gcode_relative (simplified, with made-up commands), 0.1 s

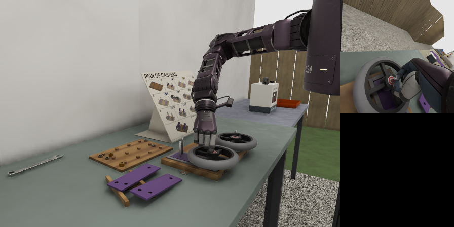R 343 -89 60, 0 0 -100, 3 100 0, 0, tips 14 33 90, 17 42 91, 5 37 56, -8 35 50, -18 34 45. Base. Camera 417 556 307, 6 -98 -21, -100 -6 1

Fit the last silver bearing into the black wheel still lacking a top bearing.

G91 G1 X0.1 Y-0.4 Z-1.3
M100 (index) -0.2 -1.1 -0.1
